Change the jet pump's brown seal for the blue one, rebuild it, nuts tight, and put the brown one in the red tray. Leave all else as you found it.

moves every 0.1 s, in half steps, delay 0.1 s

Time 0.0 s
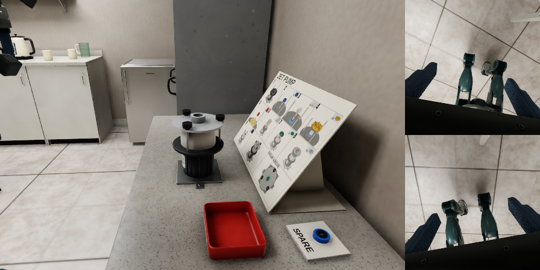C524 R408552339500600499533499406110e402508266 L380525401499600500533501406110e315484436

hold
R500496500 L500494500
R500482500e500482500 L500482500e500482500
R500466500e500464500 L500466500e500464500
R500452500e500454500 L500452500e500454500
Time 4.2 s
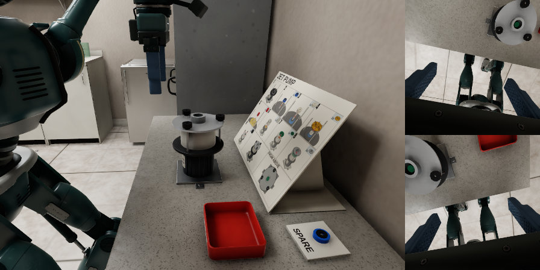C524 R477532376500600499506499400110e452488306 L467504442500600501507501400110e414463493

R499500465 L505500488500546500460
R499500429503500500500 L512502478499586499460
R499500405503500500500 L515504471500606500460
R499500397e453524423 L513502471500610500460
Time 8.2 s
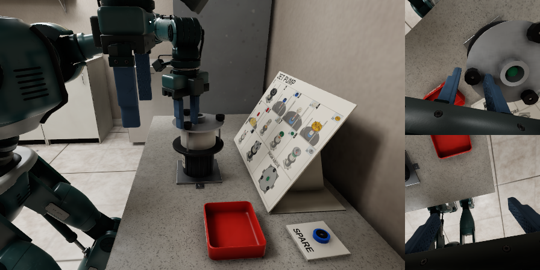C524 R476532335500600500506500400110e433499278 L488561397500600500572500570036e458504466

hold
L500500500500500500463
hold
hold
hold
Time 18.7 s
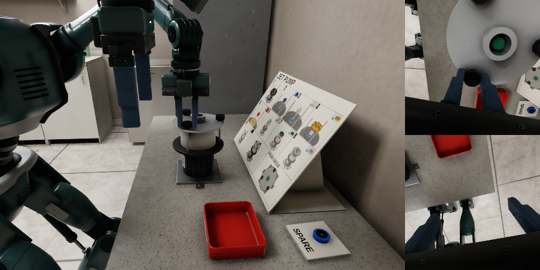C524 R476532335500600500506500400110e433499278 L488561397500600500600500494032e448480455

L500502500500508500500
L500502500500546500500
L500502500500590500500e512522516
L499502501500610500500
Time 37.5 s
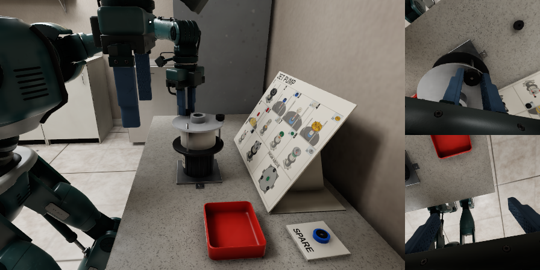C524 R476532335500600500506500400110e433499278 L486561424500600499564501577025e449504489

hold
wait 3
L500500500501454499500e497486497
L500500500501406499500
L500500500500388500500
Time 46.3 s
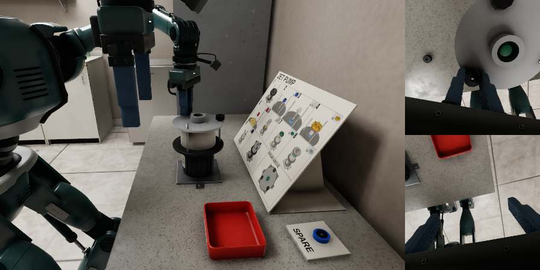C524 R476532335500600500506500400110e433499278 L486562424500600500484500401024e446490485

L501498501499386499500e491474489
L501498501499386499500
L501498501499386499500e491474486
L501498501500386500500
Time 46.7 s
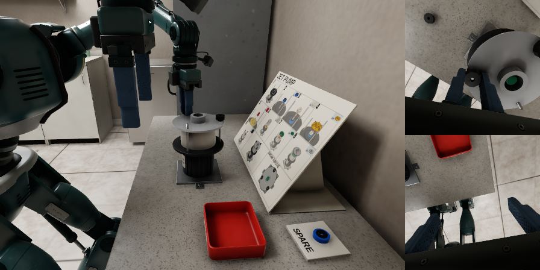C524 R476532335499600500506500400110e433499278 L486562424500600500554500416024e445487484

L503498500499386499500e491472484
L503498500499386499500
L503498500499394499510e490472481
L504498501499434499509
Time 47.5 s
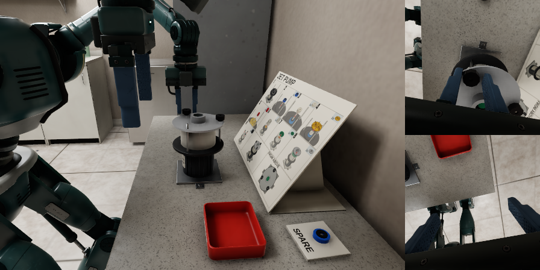C524 R476532335500600500506500400110e433499278 L487561424500600500600500502033e442479479

L500500500500588500500e508520515
L500502500500610500500
L499502499501614499500
L500502500501614499500e508526515
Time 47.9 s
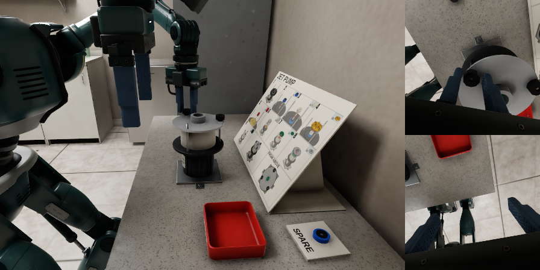C524 R476532335500600500506500400110e433499278 L487561424500600500582500443033e444483481

L500500500500614500500
L500500500501614501500e506522511
L499500501501612501500
L500500500500612500500e506520508
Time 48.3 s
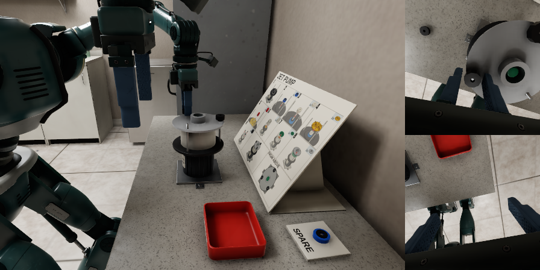C524 R476532335500600500506500400110e433499278 L487561424500600500512500401033e445488485

L500500500500614500500
L500500500501614499500
L499502499500614500500e505518507
L499502499500614500500
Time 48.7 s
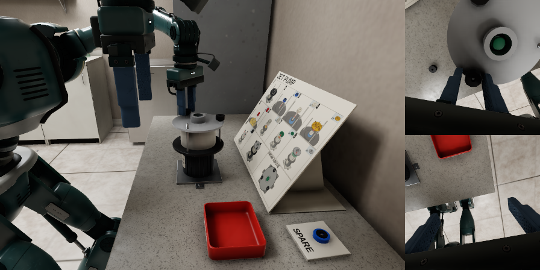C524 R476532335500600500506500400110e433499278 L486561424500600500427500432033e447494487

L500500500500614500500
L500500500500612500500e504516504
L501500501501612499500
L500500500501614499500
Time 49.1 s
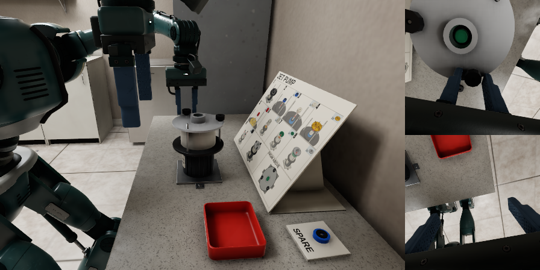C524 R476532335500600500506500400110e433499278 L487561424500600499400500498033e448497488

L499502501501614501500e503516505
L500500500500614500500
L499500499500614500500e502512504
L499502499500614500500
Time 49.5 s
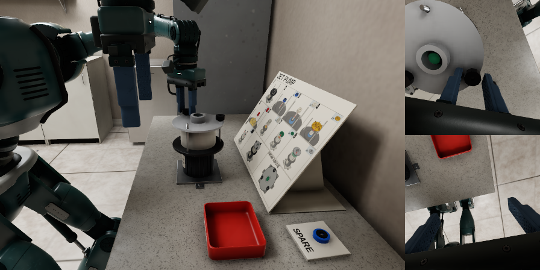C524 R476532335500600500506500400110e433499278 L486561424500600500440500580033e449501489

L500500500500614500500e504510498
L501500501500612500500
L500500500500612500500
L500500500500614500500e503510500
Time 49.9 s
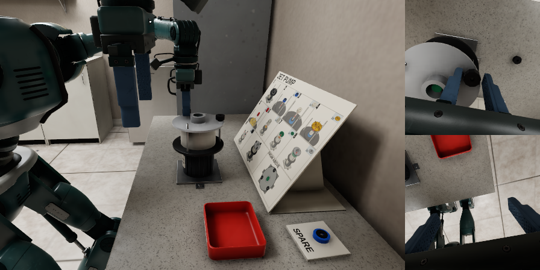C524 R476532335500600500506500400110e433499278 L486561424500600500508500600033e449503489

L500500500500606500500
L500500500500568500500
hold
hold
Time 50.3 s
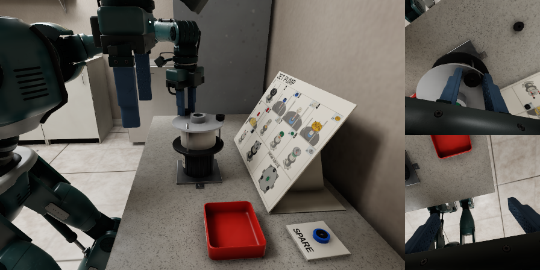C524 R476532335500600500506500400110e433499278 L487561424500600500564500577033e450506490

L500500500500500500467
hold
hold
hold
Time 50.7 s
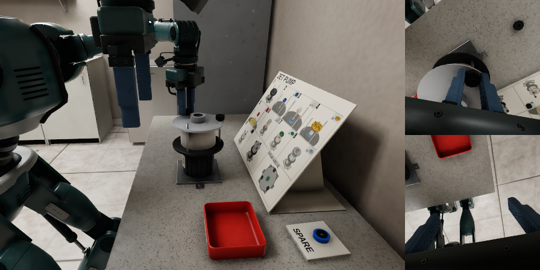C524 R476532335500600500506500400110e433499278 L486561424500600500565500576023e450506490

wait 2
L500500500500452500500
L500500500500406500500e496488502
L500500500500388500500
L500500500500388500500e496484499
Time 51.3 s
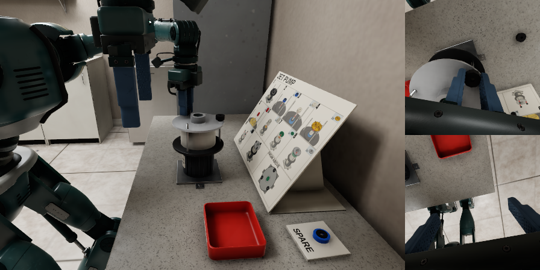C524 R476532335500600500506500400110e433499278 L486561424500600500536500593023e450505490

L501500501500386500500
L501500501500386500500
L501500501500386500500e497482497
L501500501500386500500
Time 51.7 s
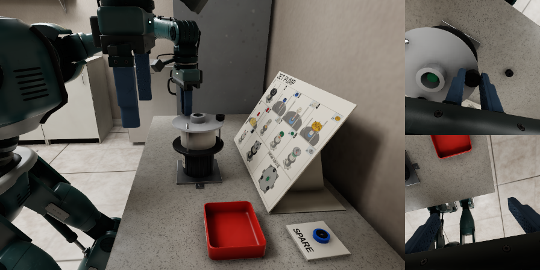C524 R476532335500600500506500400110e433499278 L486561424500600500455500589023e449503489

L501500501500386500500
L501500501500386500500e496482496
L501500501500386500500
L501500501500386500500
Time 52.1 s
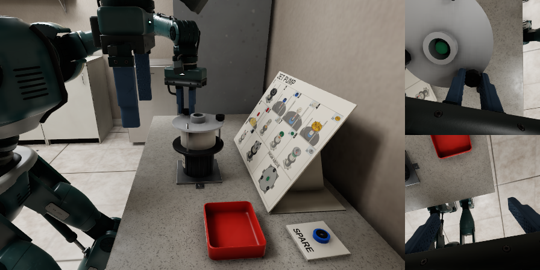C524 R476532335500600500506500400110e433499278 L486561424500600499404500526023e448499489

L501500501500386500500e495480493
L501500501500386500500
L501500501500386500500
L501500501499386501500e494478492
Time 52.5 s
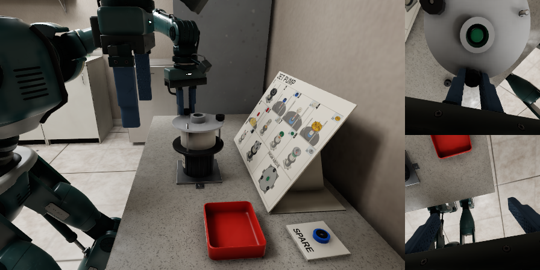C524 R476532335500600500506500400110e433499278 L486561424500600500416500446023e447495487

L501500501499386501500
L501500501500386500500
L501500501500386500500e494478492
L501498501499386499500
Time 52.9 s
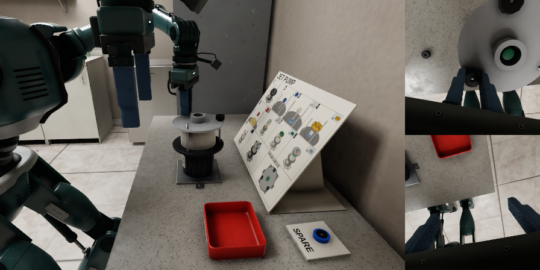C524 R476532335500600500506500400110e433499278 L486561424500600500484500401023e446491486

L501498501499386499500e491474489
L501498501499388499500
L501498501499386499500e489472485
L503498500499386499500
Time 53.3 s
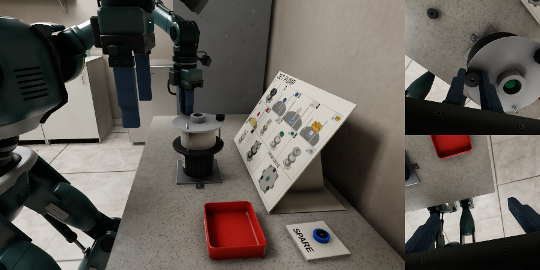C524 R476532335499600500506500400110e433499278 L486562424500600500562500422023e445486483

L503498500499386499500e489472482
L503498500499394499510
L503498500499432499500
hold
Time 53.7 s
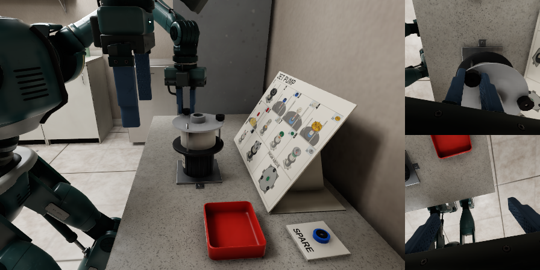C524 R476532335500600500506500400110e433499278 L486561424500600500600500493028e443480479

hold
L500500500500508500500
L500500500501546499500e503508505
L500500500501588499500
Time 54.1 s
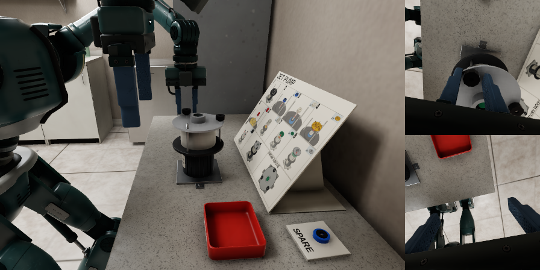C524 R476532335500600500506500400110e433499278 L487561424500600500600500498033e443480480

L497502500501610501500e509524516
L500502500501614501500
L500500500500614500500
L500500500500614500500e508524515
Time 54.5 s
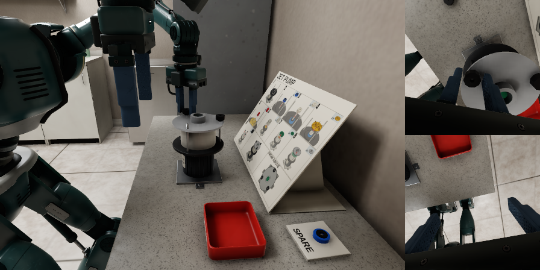C524 R476532335500600500506500400110e433499278 L487561424500600500568500427033e445486484

L500502500500614500500
L500500500500614500500e506520508
L500502500500612500500
L500500500501612499500
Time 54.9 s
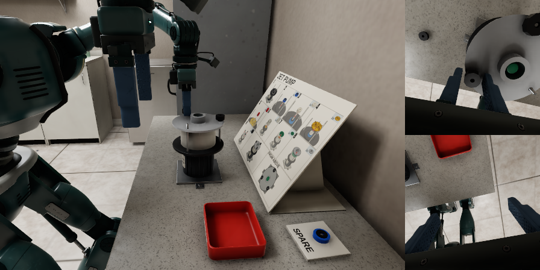C524 R476532335499600500506500400110e433499278 L486561424500600500502500400033e446490485

L500500500501614499500e506518505
L500500500501614501500
L500500500501614501500
L500500500500614500500e505518507
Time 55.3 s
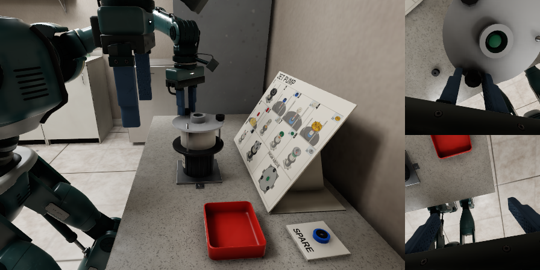C524 R476532335500600500506500400110e433499278 L487561424500600500420500439033e448496488

L497500500500614500500
L499500499500614500500e503512503
L500502500500614500500
L500500500500614500500
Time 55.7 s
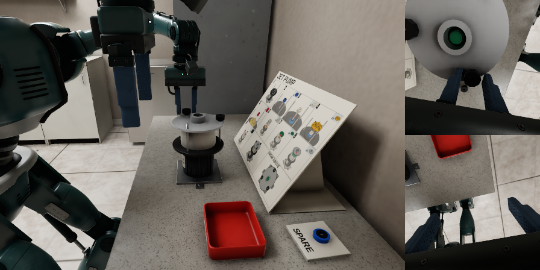C524 R476532335500600500506500400110e433499278 L486561424500600500400500509033e448498488

L500502500500612500500e503514503
L500500500500606500500
L500500500500568500500
hold
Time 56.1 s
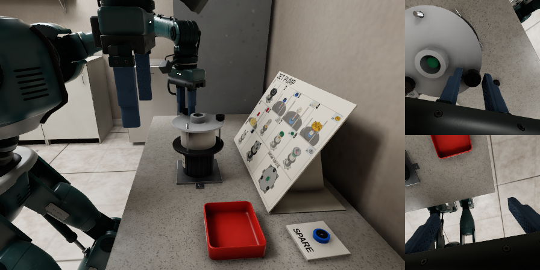C524 R476532335500600500506500400110e433499278 L486561424500600500443500582033e449502489

hold
L500500500500500500467
hold
hold
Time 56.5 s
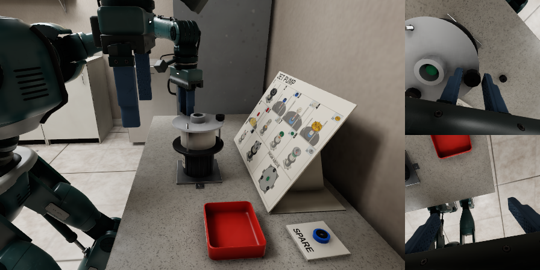C524 R476532335500600500506500400110e433499278 L487561424500600500447500585024e449502489

hold
L500500500500492500500
L500500500500452500500
L500500500500410500500e497484497
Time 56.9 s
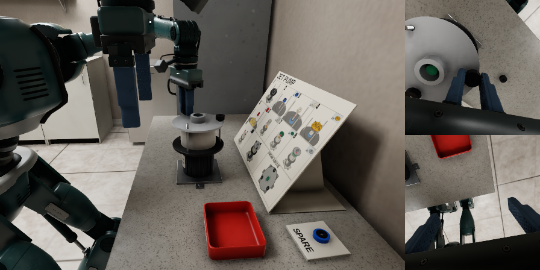C524 R476532335500600500506500400110e433499278 L487561424500600500445500584023e449502489

L500500500500392500500
L500500500500388500500
L500500500500386500500e494482497
L500500500500386500500
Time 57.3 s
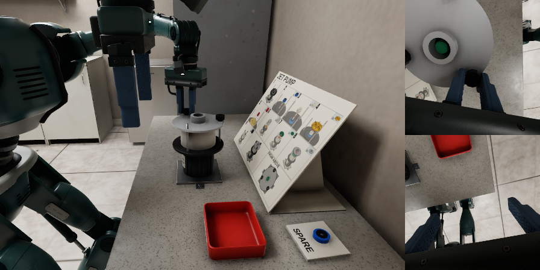C524 R476532335500600500506500400110e433499278 L486561424500600500404500526023e448500489

L500500500500386500500e495478493
L501500501500386500500
L501500501500386500500
L501500501500386500500e494478492
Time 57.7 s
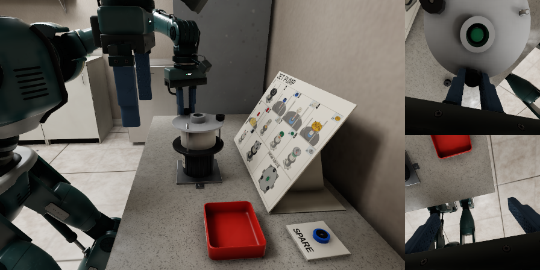C524 R476532335500600500506500400110e433499278 L486561424500600500422500437023e447495487

L503500500500386500500
L503500500500386500500
L503500500500386500500e492476491
L503498500500386500500
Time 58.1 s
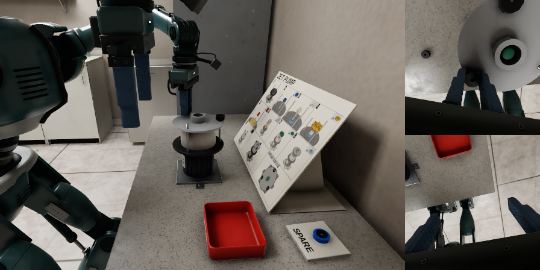C524 R476532335500600500506500400110e433499278 L486561424500600500494500400023e446490485

L501498501500386500500
L503498503499386499500e491476489
L503498500499386499500
L501500501500386500500e491472484
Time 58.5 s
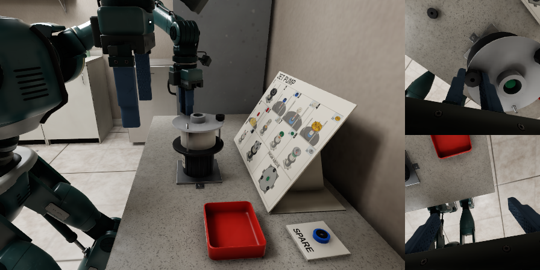C524 R476532335500600500506500400110e433499278 L486561424500600500571500429023e444485483

L501500501500388500500
L503498500500394500500
L501492501500432500500e492480488
L501488501e493484493
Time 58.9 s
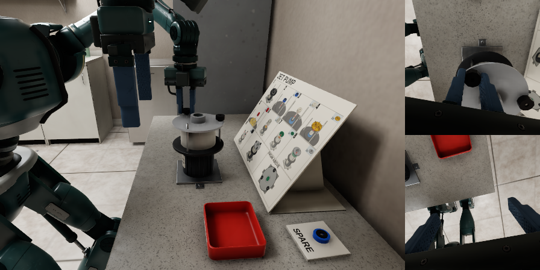C524 R476532335500600500506500400110e433499278 L486561424499600500600501493023e443481480

L501490501
hold
hold
hold
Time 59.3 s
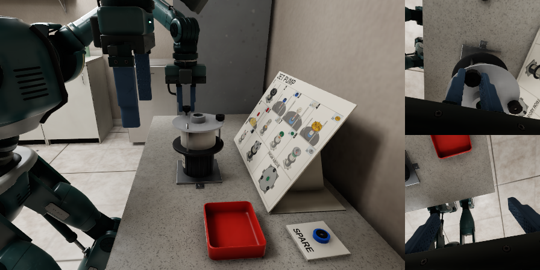C524 R476532335500600500506500400110e433499278 L486560424499600500600501504023e442479479

L501482501
L499464504501504499500
L480456520499524499500
L457462539500550500500
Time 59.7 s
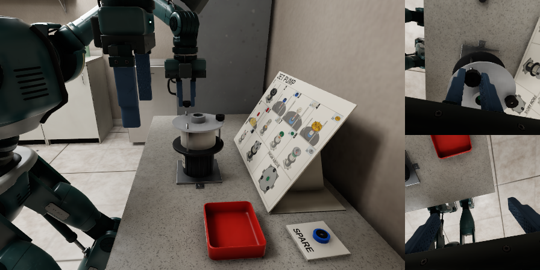C524 R476532335499600500506500400110e433499278 L485554426500600500600500497023e439477482

L445480553500574500500
L441500557501592501500e460516574
L439518559501600501500e462526573
L441528557501602501500e463536571
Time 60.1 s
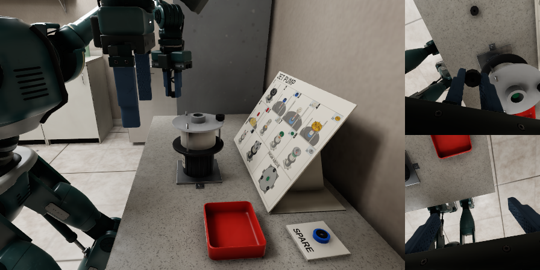C524 R476532335499600500506500400110e433499278 L473553438501600500579499438023e431480498

L445542553501602501500e468544565
L449552548501602501500e472546555
L457562542501602501500e477550549
L464570535500602500500e482550541
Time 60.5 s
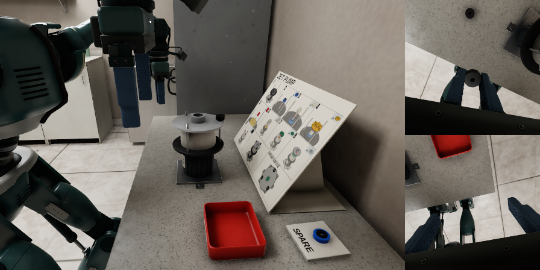C524 R476532335500600500506500400110e433499278 L462563448500600500515500401023e424490511

L472576528500602500500e489548530
L476580524500602500500e496548523
L481582518501602501500e504558520
L487584512501602499500e509558514
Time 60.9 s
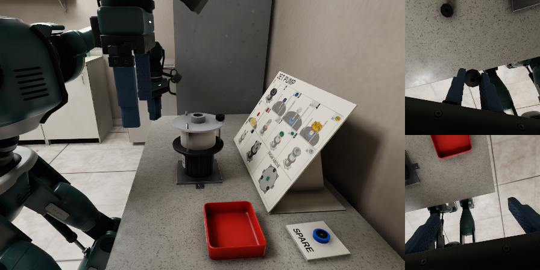C524 R476532335500600500506500400110e433499278 L457578453500600500451499413023e423498516

L492586509501602499500e513560506
L495584506500596500500e514556502
L496574504500562500500
L499560501500528500500
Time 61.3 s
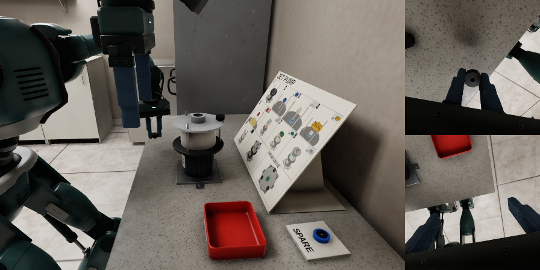C524 R476532335500600500506500400110e433499278 L455596454500600500406499465023e425511517

L499540501
L500524500e504520498
L500510500
L500506500
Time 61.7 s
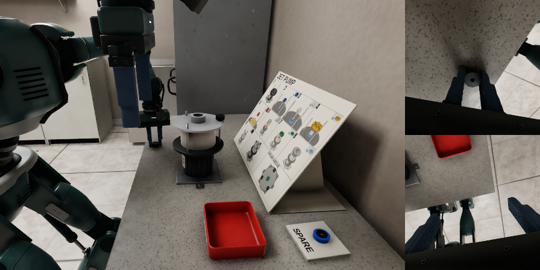C524 R476532335500600500506500400110e433499278 L455603455500600500404500472023e427516517

hold
hold
L500504500
L500500500500500500514
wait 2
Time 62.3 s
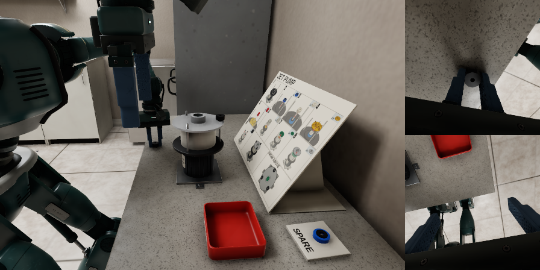C524 R476532335499600500506500400110e433499278 L455603455500600500404500472032e427517517

hold
L500492500
L501462499
L501426499500506500500
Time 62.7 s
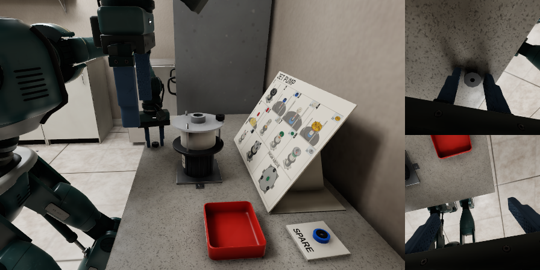C524 R476532335500600500506500400110e433499278 L455603455500600500404500472037e427516517

L505402494500530500500
L511392491500558500500
L520392483500572500500e498450490
L528396477499574501500e509452484
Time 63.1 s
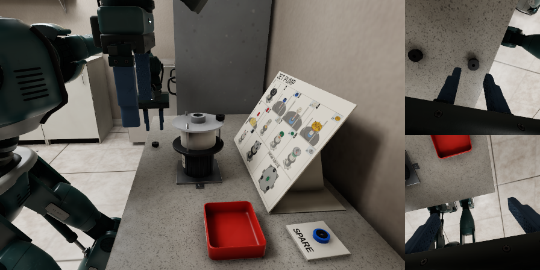C524 R476532335500600500506500400110e433499278 L456584454500600500400500493037e423509518

L542404468500574500500e525458472
L556416459500574500500e540462458
L568432448500574500500e554470446
L577448440500574500500e562476434
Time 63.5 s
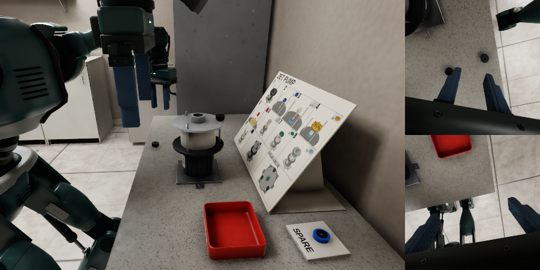C524 R476532335500600500506500400110e433499278 L465563447500600500411500546037e428500512

L583468437500572500500
L587482436500572500500
L588494434501574499500
L590500433500574497500e558512415
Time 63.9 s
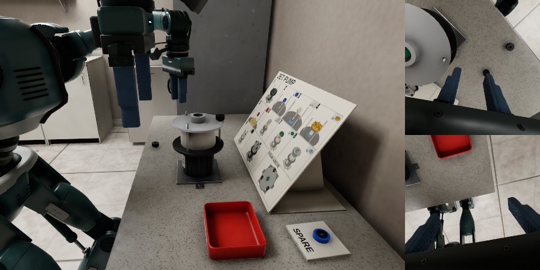C524 R476532335500600500506500400110e433499278 L485554432499600500454500589037e445498493

L590502433500574497500e552514409
L588500434500574497500e546516404
L580502440500566497500e537518407
L568502451500556497500
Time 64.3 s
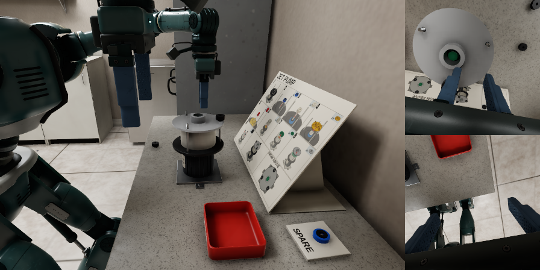C524 R476532335500600500506500400110e433499278 L501554419499600500500500600037e454500477

L542502474500534497500
L517502493
hold
hold
